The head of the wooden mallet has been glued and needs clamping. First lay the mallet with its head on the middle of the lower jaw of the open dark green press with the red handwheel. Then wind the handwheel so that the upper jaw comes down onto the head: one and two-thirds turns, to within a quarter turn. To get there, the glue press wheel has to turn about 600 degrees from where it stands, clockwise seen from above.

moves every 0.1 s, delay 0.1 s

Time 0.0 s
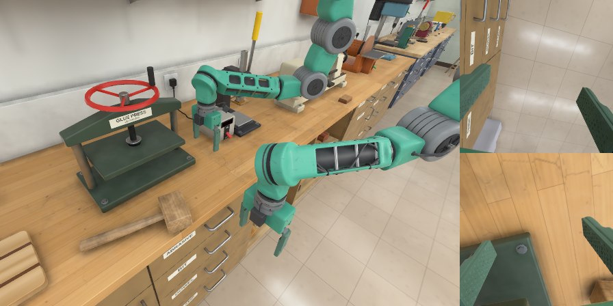C538 R484635431500600500572500431104e576575454 L528635330500600500572500431104e618566359

hold
B499501506
B495502520
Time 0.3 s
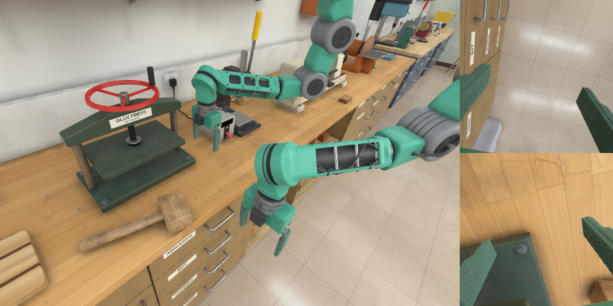C538 R484635431500600500572500431104e576575454 L528635330500600500572500431104e618566359

B490504539
B486505554
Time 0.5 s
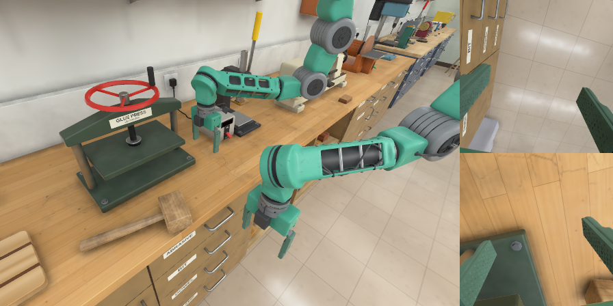C538 R484635428500600500574500432104e575575453 L530635329500600500574500432104e620566359

B484505561
B485505557
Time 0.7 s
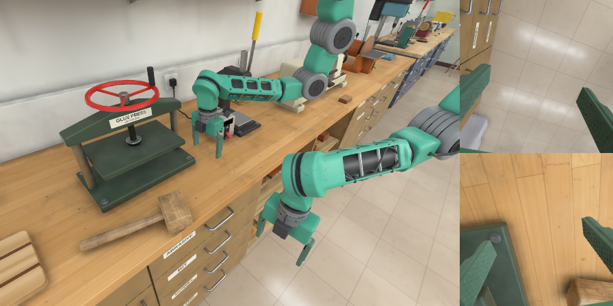C538 R487635417500600500580500440104e575575451 L542636323500600500580500440104e626566361

B489504545
B494503527
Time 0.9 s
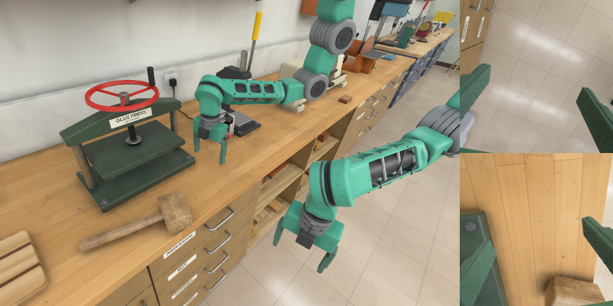C538 R489635409500600500584500446104e575575449 L552636319500600500585500447104e634566364

B498500512
B498496511
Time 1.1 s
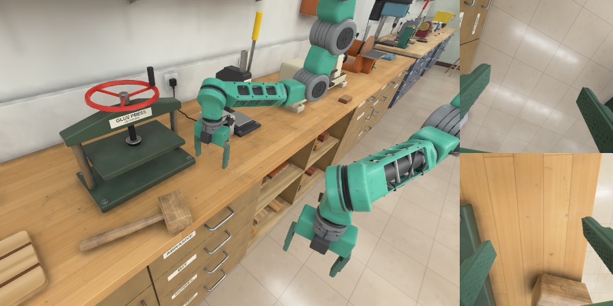C538 R491636405500600500586500449104e575575448 L557636317500600500586500449104e638566365

B497490523
B496486538
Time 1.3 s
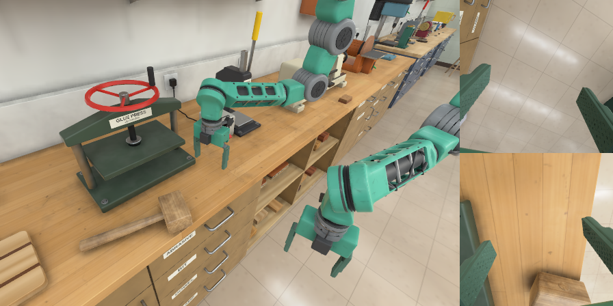C538 R490635404500600500587500450104e574575448 L557635317500600500587500450104e638566366

B495481551
B493478561
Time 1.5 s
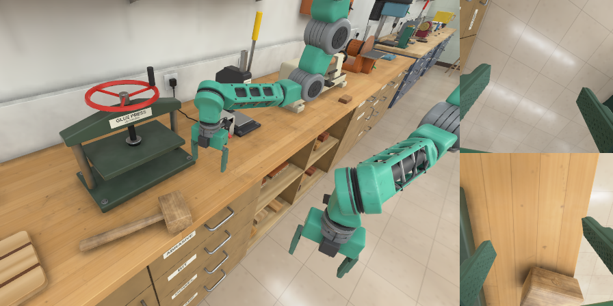C538 R489635398500600500590500456104e571575448 L561636315500600500590500456104e638566369

B492475569
B492472576
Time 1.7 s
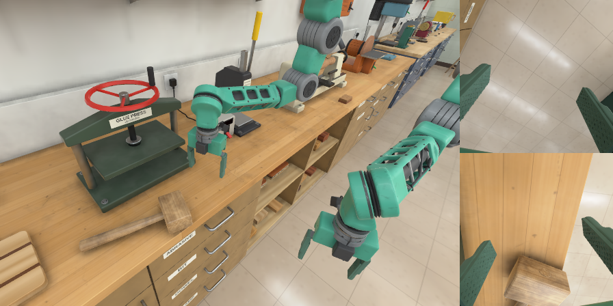C538 R488635389500600500593500464104e565575447 L567635314500600500593500464104e639566374

B492471579
B492471579
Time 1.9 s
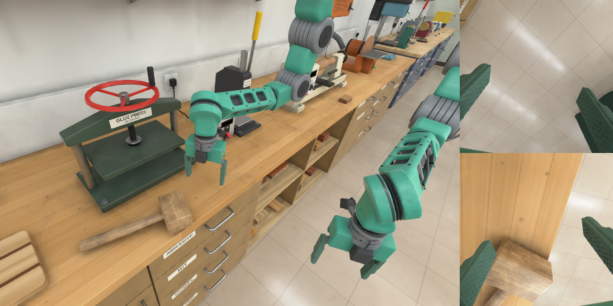C538 R488635379500600500597500475104e558575445 L575636313500600500597500475104e640566380

B492471578
B493472576
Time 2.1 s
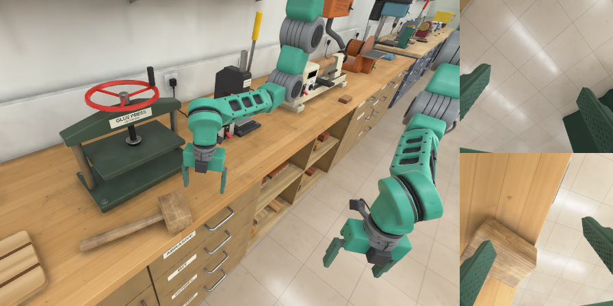C538 R489635369500600500599500486104e551575442 L583635313500600500599500486104e639566387

B493475569
B494478560
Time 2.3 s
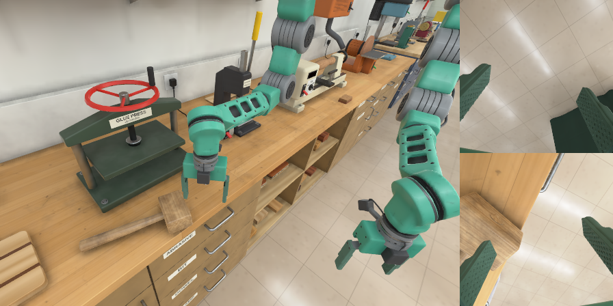C538 R490635359500600500600500497104e544575438 L590636314500600500600500497104e638566394

B495482549
B496486537
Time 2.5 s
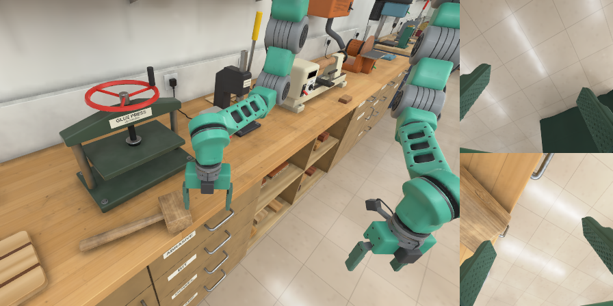C538 R492635351500600500600500505104e539575435 L596636315500600500600500505104e637566399

B497491525
B498496511
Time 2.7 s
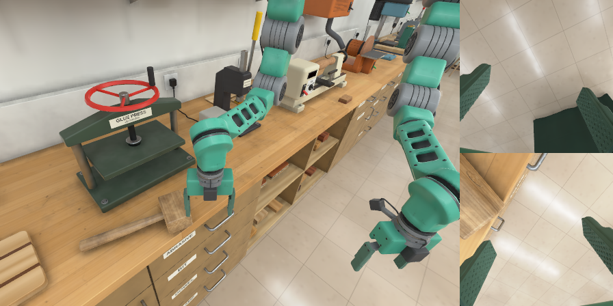C538 R494635347500600500599500510104e536575432 L599635315500600500599500510104e636566402

hold
hold
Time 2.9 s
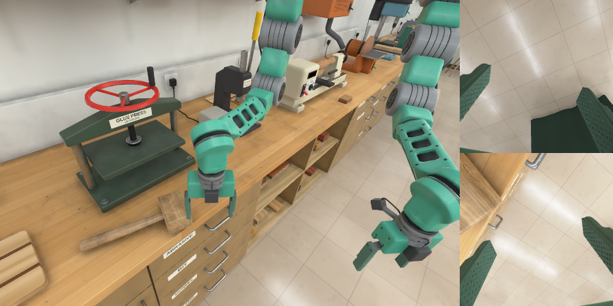C538 R494635346500600500599500512104e535575431 L600636316500600500599500512104e635566403

hold
hold
R491500501501506500497
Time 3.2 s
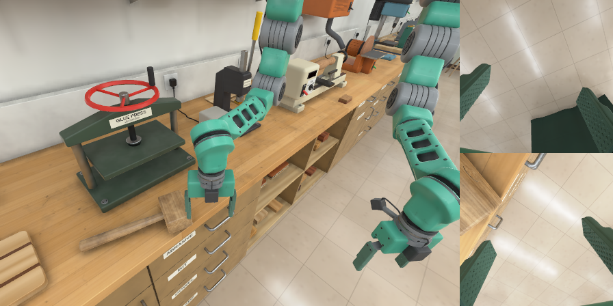C538 R494635346500600500599500511104e535575431 L600636316500600500599500511104e635566403

R481499503502514500490
R467498504503524500500
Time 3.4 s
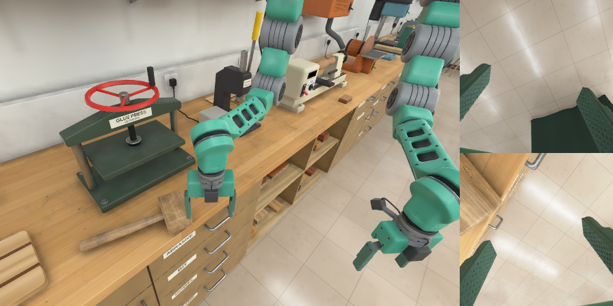C538 R494635346500600500599500511104e535575431 L600636316500600500599500511104e635566403

R457497505505532500480
R449497506507540498500
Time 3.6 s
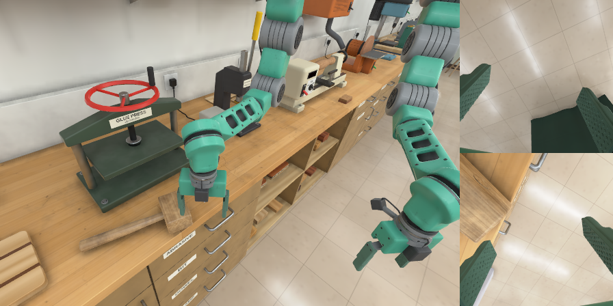C538 R488635347500600502600500494104e534575428 L600635316500600500599500511104e635566403

R446497506508543497474
R445499507508543496500
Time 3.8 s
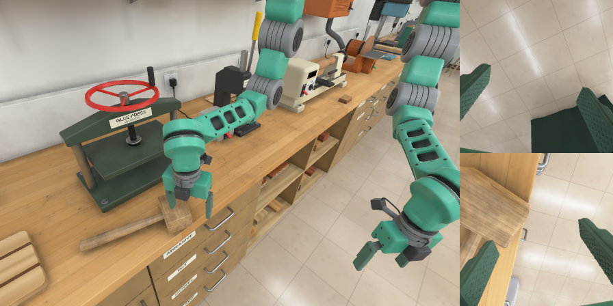C538 R478635348503600506595499468092e530575422 L600636316500600500599500511104e635566403

R447503508509542494482
R454511509509537492500
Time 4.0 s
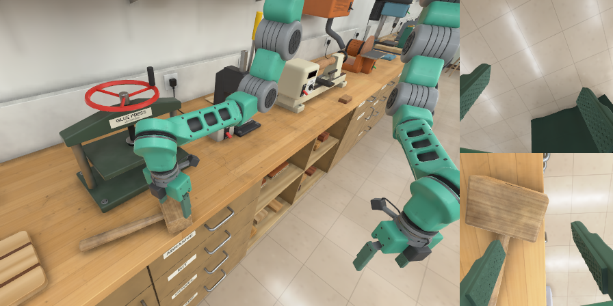C538 R467635350508599510581499442074e523573415 L600635316500600500599500511104e635566403

R464518509508529491496
R477520509505519493500
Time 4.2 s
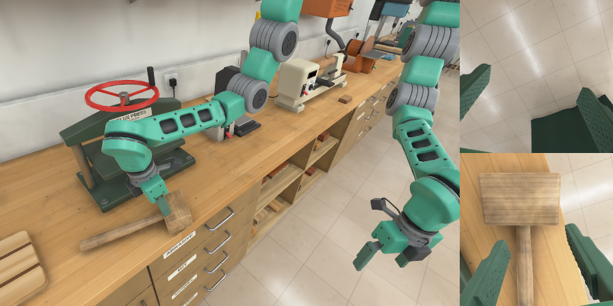C538 R457636351517598513563500422065e514571409 L600635316500600500599500511104e635566403

R487516506503510495500
R496509504
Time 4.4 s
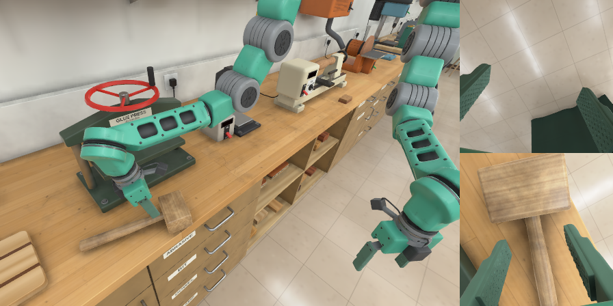C538 R452640353525596514550500413062e508568406 L600635316500600500599500511104e635566403

R499503501501501499500 L500500500
hold
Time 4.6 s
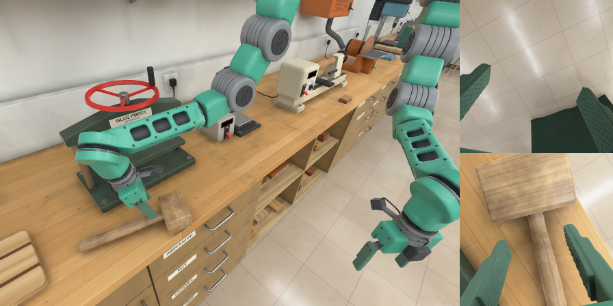C538 R451642354528595514547500412062e505567404 L600636316500600500599500511104e635566403

hold
hold
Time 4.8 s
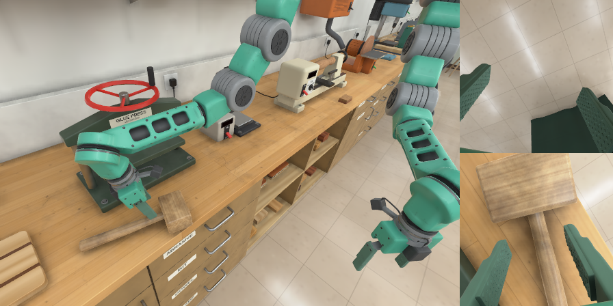C538 R451642354528595515547500412062e505567404 L600636316500600500599500511104e635566403

R496509497499500501497
R491518495499500501490
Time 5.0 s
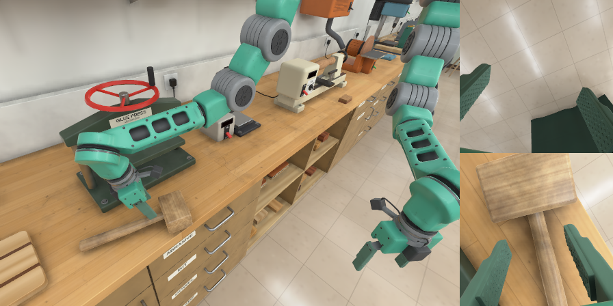C538 R451642354528595515547500412062e505567404 L600635316500600500599500511104e635566403

R489528494500500500500
R490531494500500500485
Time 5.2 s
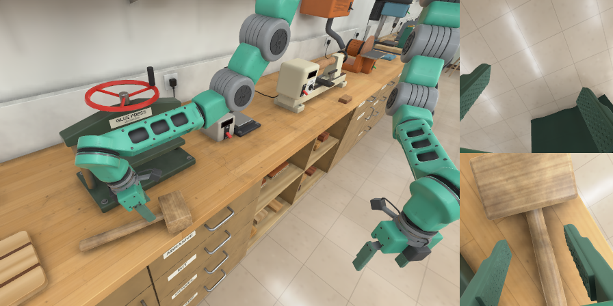C538 R449646353527595514547500412062e504567403 L600635316500600500599500511104e635566403

R494530496 L500500500
R497526498500500500496
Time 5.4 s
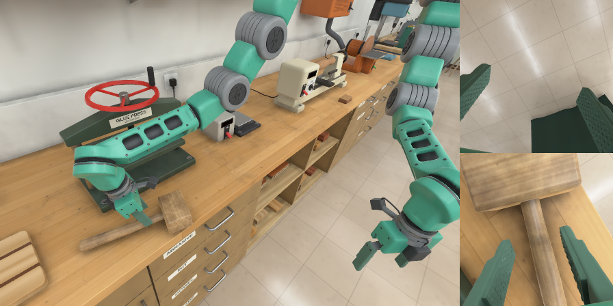C538 R447652352528595515547500412048e500564400 L599635316500600500599500511104e635566403

R498520500
R499515500
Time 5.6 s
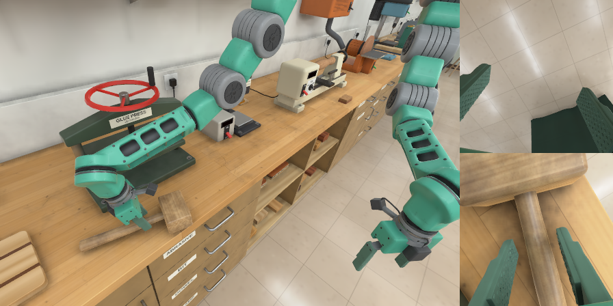C538 R447657352528595515547500412044e497562398 L600636316500600500599500511104e635566403

R500508500
hold
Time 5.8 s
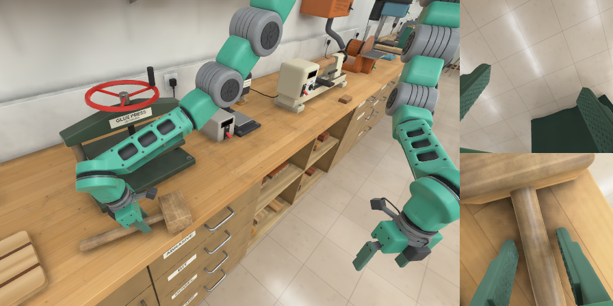C538 R446660352528595515547500412044e495560396 L600635316500600500599500511104e635566403

hold
R499500499499500501460
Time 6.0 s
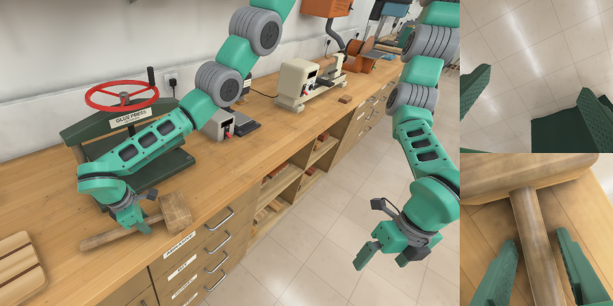C538 R446661352528595515547500412044e495560396 L600636316500600500599500511104e635566403

R499501500500500500460
R500501500500500500460
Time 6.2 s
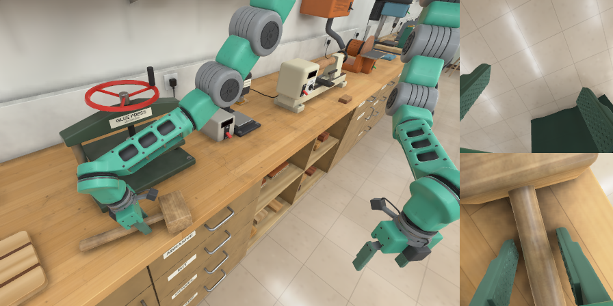C538 R446661352528595515547500412044e495561397 L600636316500600500599500511104e635566403

hold
R500500500500500500462
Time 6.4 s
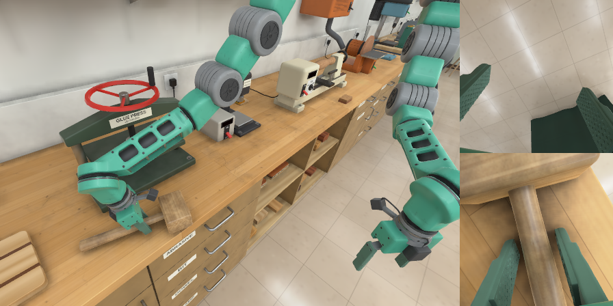C538 R446661352528595515547500412038e495560396 L600636316500600500599500511104e635566403

hold
hold
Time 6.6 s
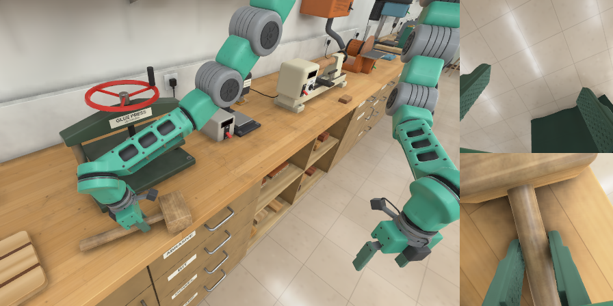C538 R446661351527595514547500412028e495560396 L600635316500600500599500511104e635566403

hold
hold
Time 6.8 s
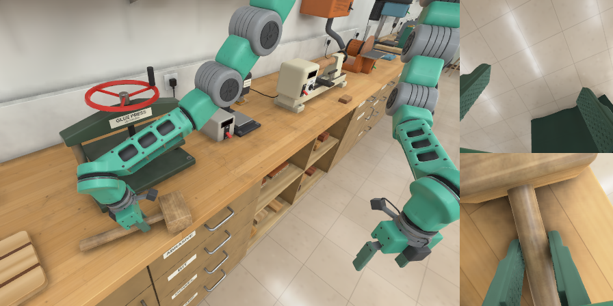C538 R446661351527595514547500412027e495560396 L600635316500600500599500511104e635566403

hold
hold
